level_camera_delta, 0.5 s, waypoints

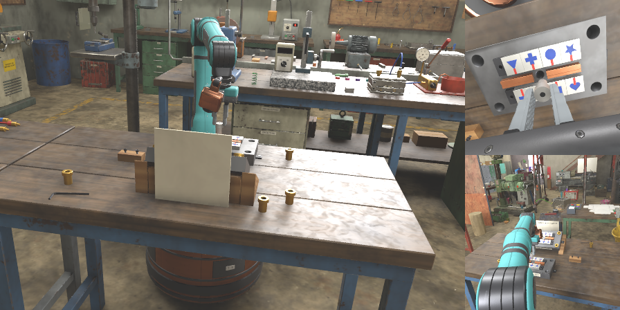R -22 405 1343, 0 100 0, 99 0 -15, 24. Base. Camera 524, 2 36 93, 100 -5 0

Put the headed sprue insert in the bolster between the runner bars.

R497515506500500500477 B500500500
